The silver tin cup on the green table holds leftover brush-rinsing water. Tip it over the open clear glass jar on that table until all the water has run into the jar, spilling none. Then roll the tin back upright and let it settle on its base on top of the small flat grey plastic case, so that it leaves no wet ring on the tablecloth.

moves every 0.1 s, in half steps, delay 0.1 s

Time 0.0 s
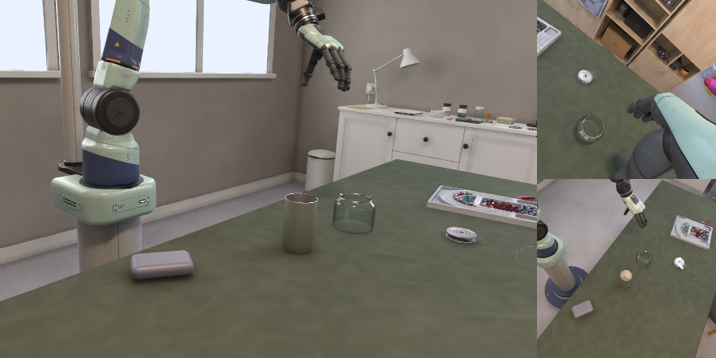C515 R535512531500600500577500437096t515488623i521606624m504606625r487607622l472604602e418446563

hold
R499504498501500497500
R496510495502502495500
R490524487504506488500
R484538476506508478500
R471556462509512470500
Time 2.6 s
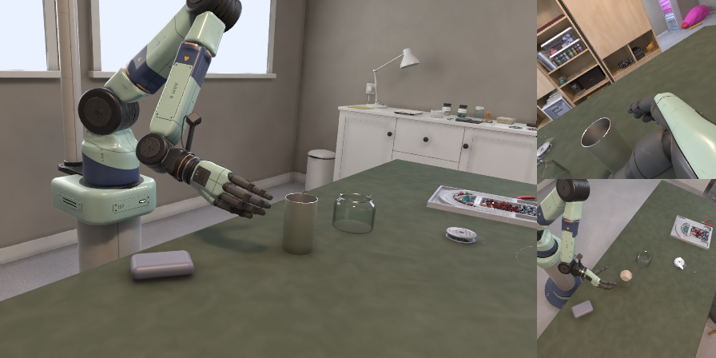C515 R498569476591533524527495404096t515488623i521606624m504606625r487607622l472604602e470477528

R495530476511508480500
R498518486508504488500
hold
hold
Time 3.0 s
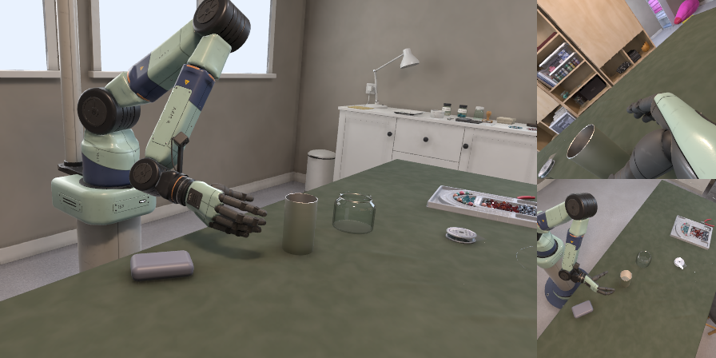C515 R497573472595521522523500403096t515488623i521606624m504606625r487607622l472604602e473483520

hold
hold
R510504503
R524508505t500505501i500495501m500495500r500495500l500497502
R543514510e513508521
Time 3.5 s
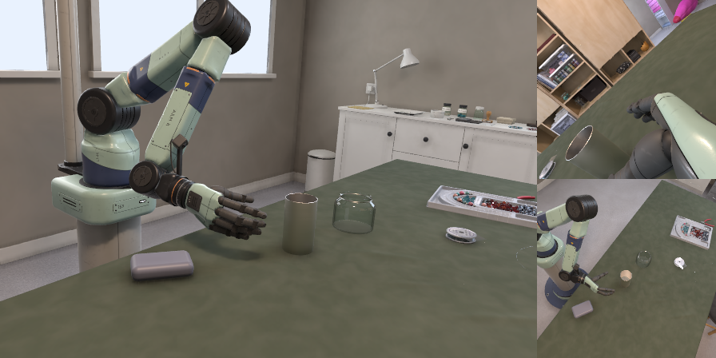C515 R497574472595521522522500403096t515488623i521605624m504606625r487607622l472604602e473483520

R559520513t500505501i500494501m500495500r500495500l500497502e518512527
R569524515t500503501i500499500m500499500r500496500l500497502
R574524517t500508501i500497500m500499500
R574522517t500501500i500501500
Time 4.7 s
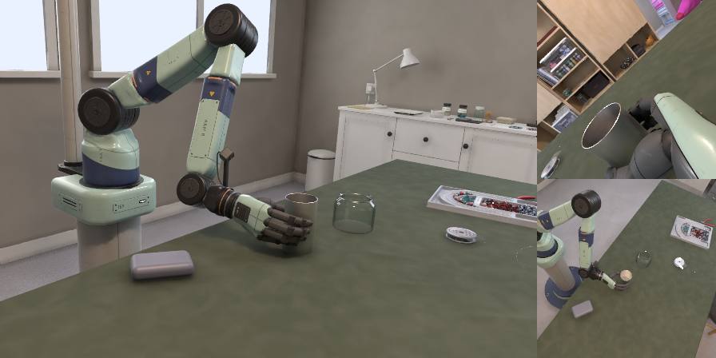C515 R521580477595521522523500403063t515507625i521585625m504586625r488585622l473582611e477486530

Rt500510500i500498500m500501500r500500499
Rt501522498i500495499m500501499r500499500l500503500
Rt501529497i500489499m500498499r501497500
Rt501525497m500495499l500499500
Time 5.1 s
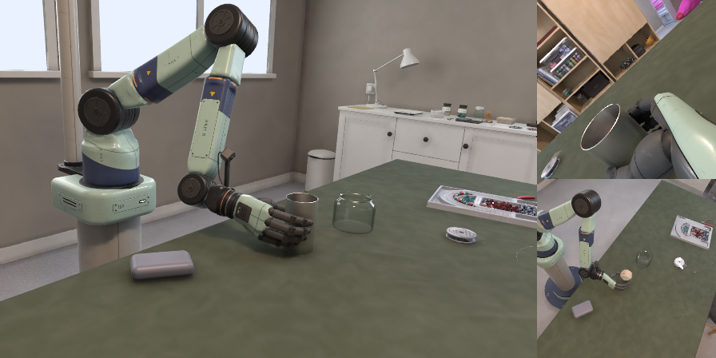C515 R521580477595521522522500403062t516508625i521584625m504585625r487584621l473582609e477486530

Rt500526497i500484499m500491499
hold
Rt500526496l500499500
Rl500499500
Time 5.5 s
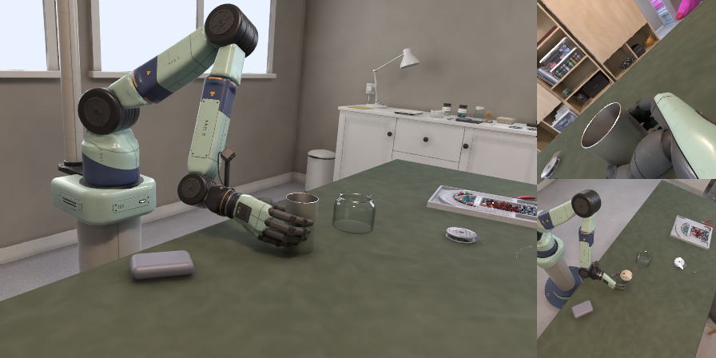C515 R521580477595521522522500403060t516509625i521584625m504584625r488584622l473581609e477486530

R500494500
R503484501
R513470505496496502500
R527458508492492501500
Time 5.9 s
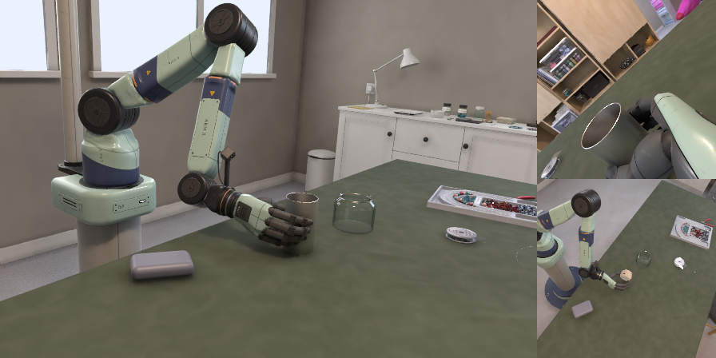C515 R522579477595521522522500403060t515509625i521584625m504584625r488584622l473580609e476484530

R547448515486486503500
R567442522481482506500e478462541
R586442530479478506500e480466547
R596446534475476508500e485472547
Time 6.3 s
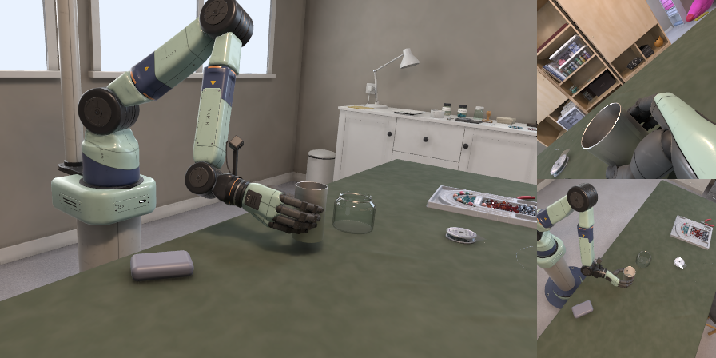C515 R529571480593525527530493405060t515509625i521584625m504584625r488584622l473580609e473478536

R601452536477476507500e489480541
R599458537477476507500e493488535
R589466533481480506500
R576476527484484504500
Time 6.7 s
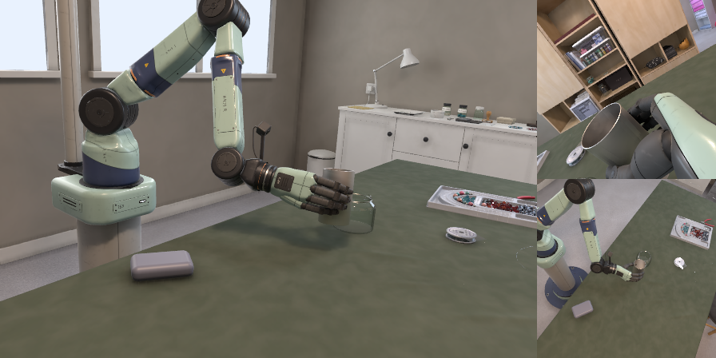C515 R544564486588532536542483411060t515509625i521584625m504584625r488584622l473580609e471476542

R556484520489488505500
R538490515
R521496509496496502500
R510498504
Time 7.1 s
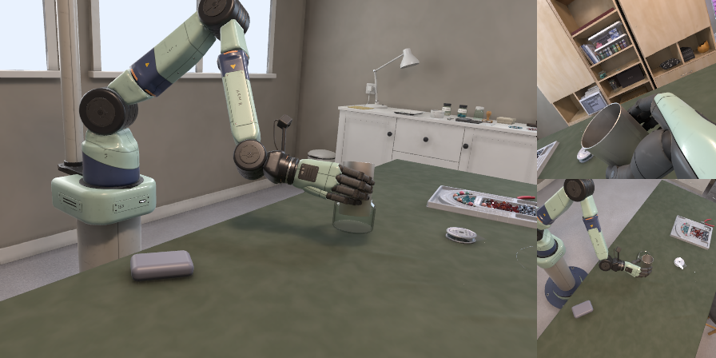C515 R553562490585536539548479415060t515509625i521584625m504584625r488584622l473580609e471476543

hold
hold
hold
R501500502496500502500
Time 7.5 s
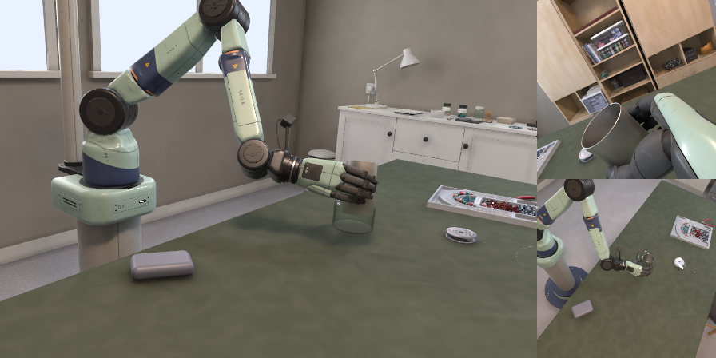C515 R554562490584536539549479415060t515509625i521584625m504584625r488584622l473580609e472476543

R500500504490500502500
R500500511482500503500
R502500514472500505500e505506539
R503500518462500507500
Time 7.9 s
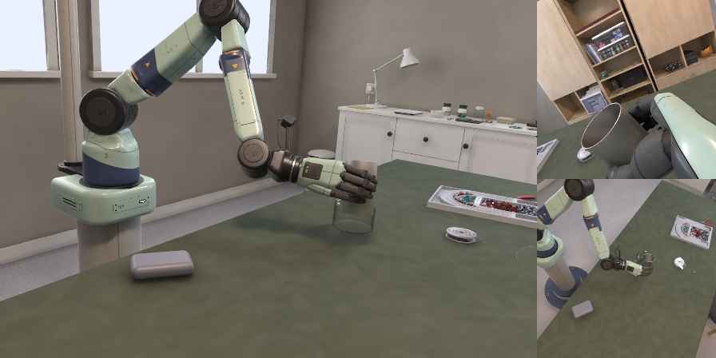C515 R554562491584539538549476416060t515509625i521584625m504584625r488584622l473580609e472476544

R504500520455500507500
R503500518451502507500
R502500516449502508500
R503500512447502509500
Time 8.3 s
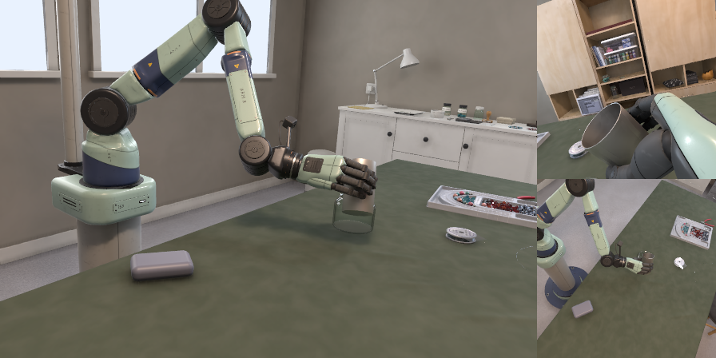C515 R554563493582550526550457425060t515509625i521584625m504584625r488584622l473580609e473478554

R503500512447500509500e509524559
R503500512449500508500e509526559
R502498510451500507500e509528559
R501498508453500506500
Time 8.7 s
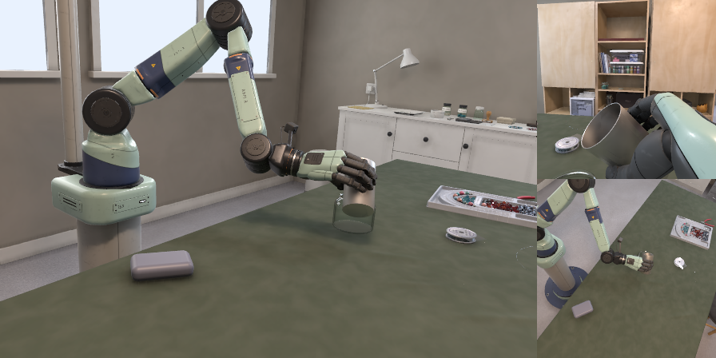C515 R554563494580559511552440439060t516509625i521584625m504584625r488584622l473580609e474481563

R501498508457500507500
R501498508461500505500
R500498506466500505500
R500498506469500504500
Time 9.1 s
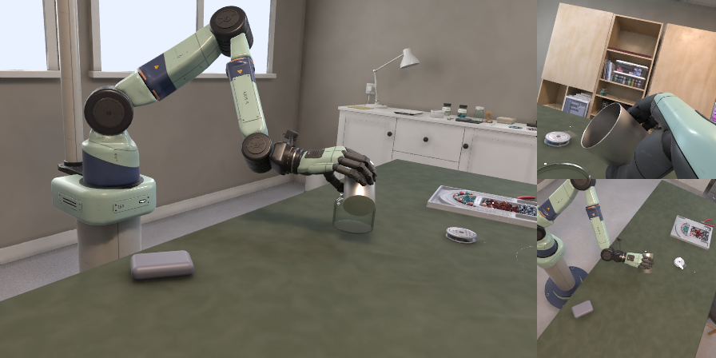C515 R555563495578562497554429454060t516509625i521584625m504584625r488584622l473580609e475485570

R500498504472500505500
R500498506474500504500
R502496504476500504500
R500498506476500504500e502524532
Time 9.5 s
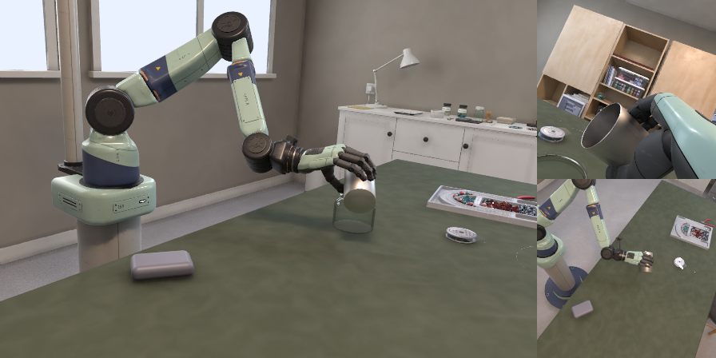C515 R554563496577563487556425466060t516509625i521584625m504584625r488584622l473580609e475488575

R500498506476500504500
R500498506476500504500t502527496i499485499m501492499r499496500l500499500
R501496508476500504500
R501496508476500504500
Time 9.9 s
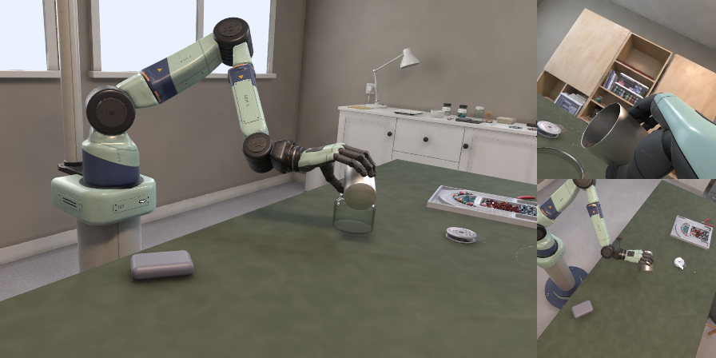C515 R555562496576562479557422476060t516509625i521584625m504584625r487584622l473579609e475491579

R501496508476500504500
R501496508477500503500
R501496508476500504500
R502494510476500504500
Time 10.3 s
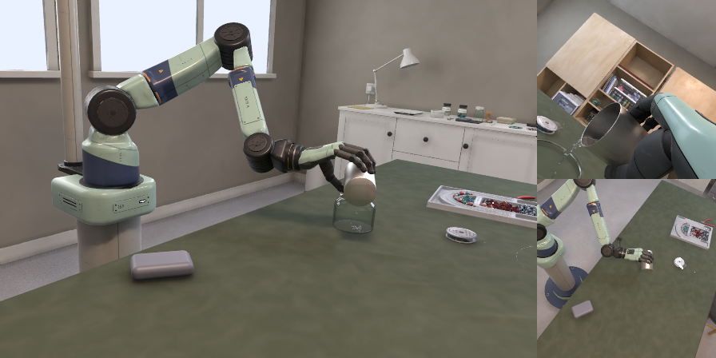C515 R555562497574560471559420486060t517509625i521584626m504584625r487584622l473579609e475494584

R502494510476500504500
R502494510476500504500e496524532
R502494510476500504500e497526534
R502494510476500504500e497528534
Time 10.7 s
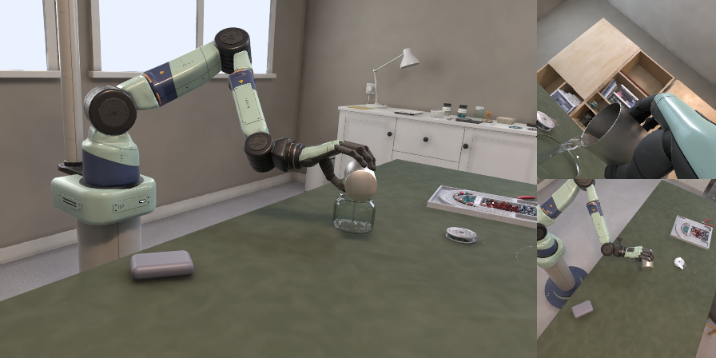C515 R555561498573557463560420497060t517509625i521584626m504584625r487584622l473579609e475498588

R503492512474500504500
R502492514472500505500
R502492516469500504500
R502494516469500504500
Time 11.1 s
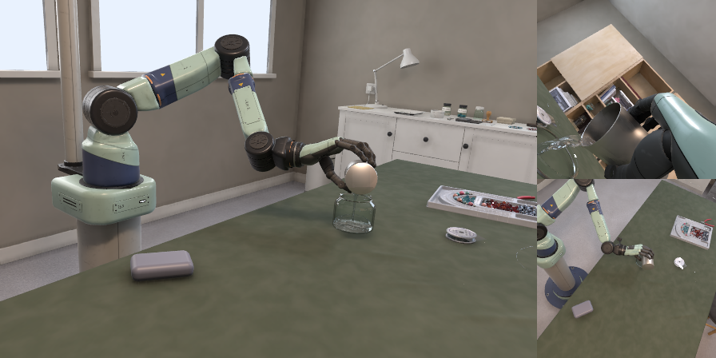C515 R555560500572553455562422508060t517509625i521584626m504584625r487584622l473579609e473502594

R502496514472500505500
R503496512477500503500
R501498508484500502500
hold
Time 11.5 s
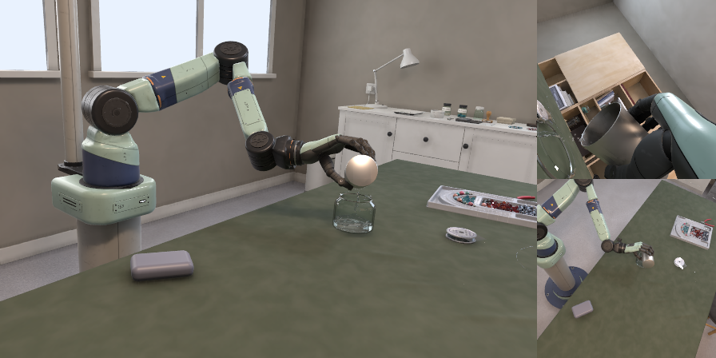C515 R555559502571547448564425519060t517509625i521584626m504584625r487584622l473579609e472506598

hold
hold
hold
hold
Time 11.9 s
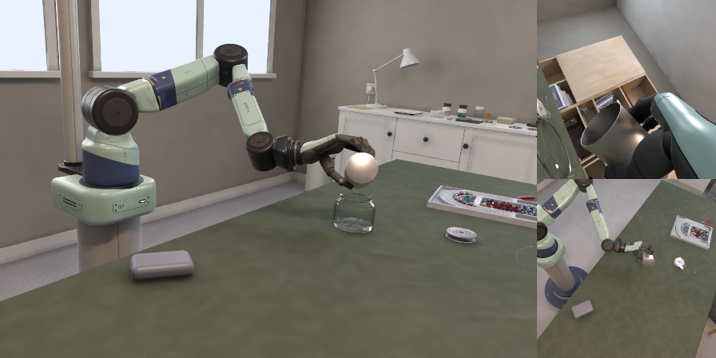C515 R555558502571546447564426521060t517509625i521584626m504584625r487584622l473579609e472507598

hold
hold
hold
hold
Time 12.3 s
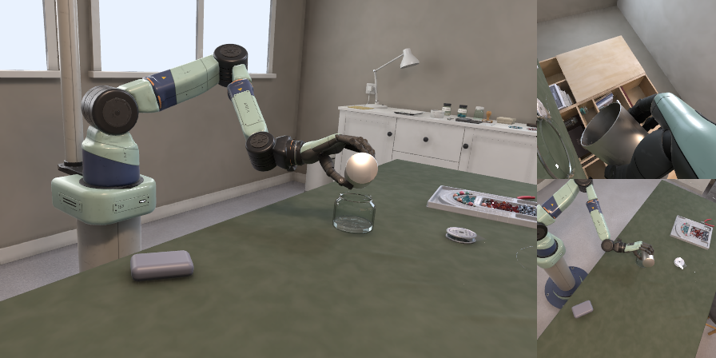C515 R555559502571546447564426521060t517509625i521584626m504584625r487584622l473579609e472507598

hold
hold
hold
hold
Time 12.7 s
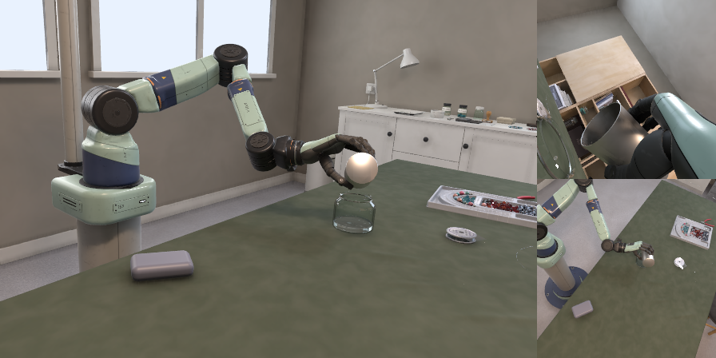C515 R555559502571546447564426521060t517509625i521584626m504584625r487584622l473579609e472507598

R499500498504500500500
R498500496508500499500
R499502492516500498500
R497504488523500497500
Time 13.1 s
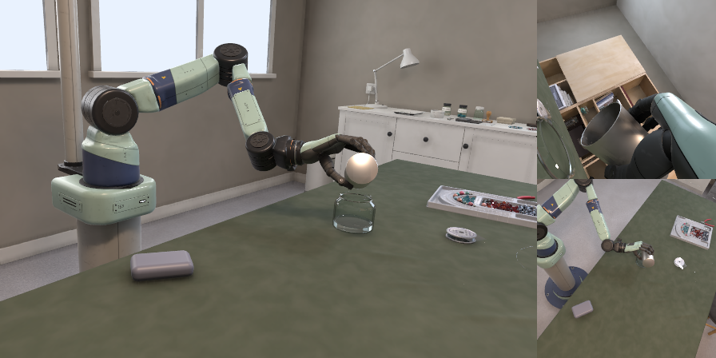C515 R555559502571547448564425519060t517509625i521584626m504584625r487584622l473579609e473505597

R497504482531498496500e511470463
R496506480539498495500
R497508477543498493500
R498510479545498493500
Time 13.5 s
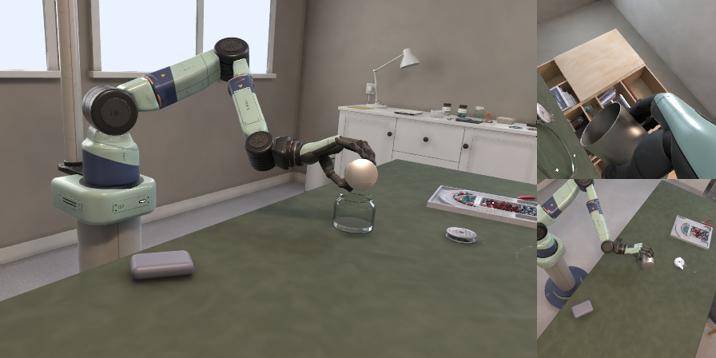C515 R555560500572554457562422507060t517509625i521584626m504584625r487584622l473579609e474500591

R498510479545498493500
R497510482545498493500
R496508484547500494500
R494506485547500494500e502464447
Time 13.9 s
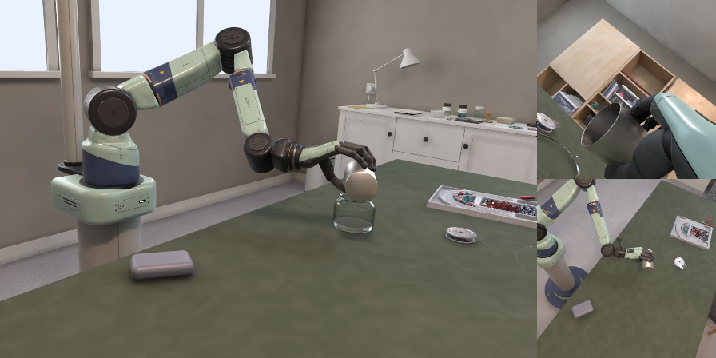C515 R555562497575559471559420488060t517509625i521584626m504584625r487584622l473579609e476494581

R489504483547502494500
R478504477547504494500
R461502468546508492500
R444504463546510492500
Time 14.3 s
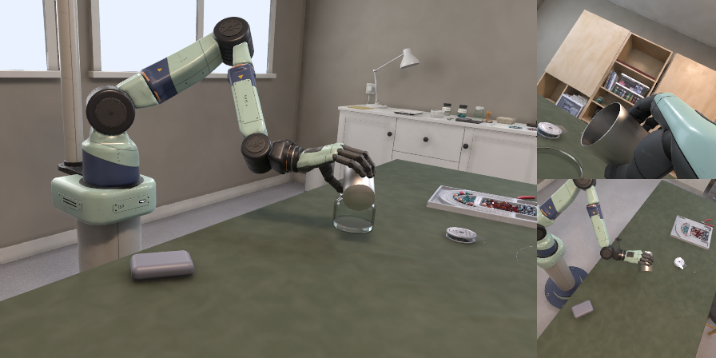C515 R553563495577563486556424467060t517509625i521584626m504584625r487584622l473579609e475487573

R423502454546514490500e489460442
R405502446546518490500e488462440
R389502440547520487500e489464435
R378504433547522487500e488464427
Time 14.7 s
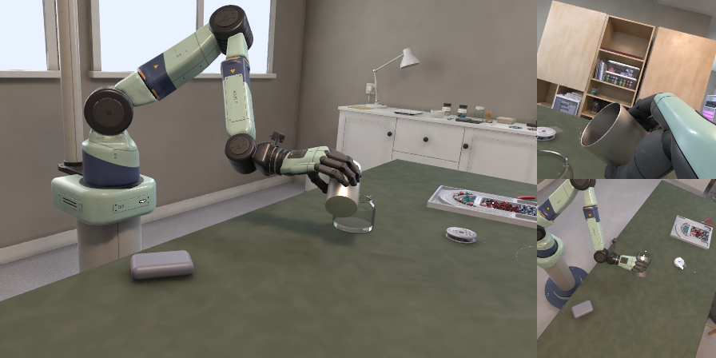C515 R541563488579561495549432445060t517509625i521584626m504584625r487584622l473579609e474481564

R372504429546524486500e487468421
R367504429543524484500e487472417
R367504429543526483500e488478412
R367506429544526482500e490484407
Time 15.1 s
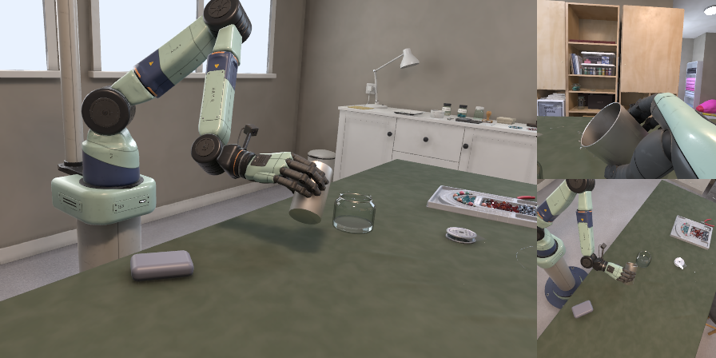C515 R521563477584555499535445424060t517509625i521584626m504584625r487584622l473579609e472477551

R367506429544526480500e490490402
R365508430543524478500e490496396
R365512430540524477500e488504391
R366514432540526477500e485510385
